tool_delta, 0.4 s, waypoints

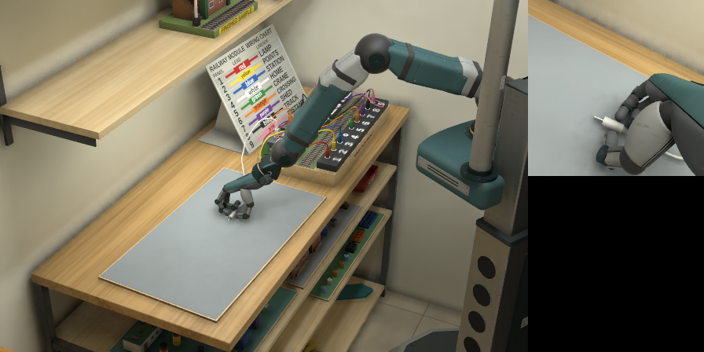R -82 1277 1874, -16 93 -32, -90 0 44, 10, tips 18 29 106, 17 65 108, 7 43 75. Base. Camera 2102, 0 52 85, 100 0 0

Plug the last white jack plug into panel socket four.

R500500500500500500492t500505500i502491500m500500501
